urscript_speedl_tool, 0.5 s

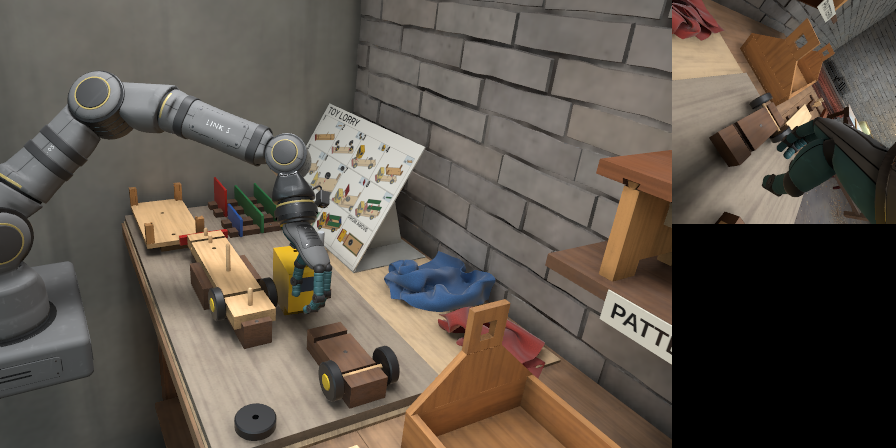R -21 453 730, -17 98 -5, 56 5 -83, 34, tips 12 16 105, 18 63 105, 3 63 105. Camera 576, 2 41 91, 100 -6 0

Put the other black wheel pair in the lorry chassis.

speedl(in_tool([0.033, 0.061, -0.003, -0.13, -0.06, -0.70]), a=5)
rq_move(147)
set_thumb([0.000, 0.000, 0.000])
set_index([0.000, 0.000, 0.000])
set_middle([0.000, 0.000, 0.000])
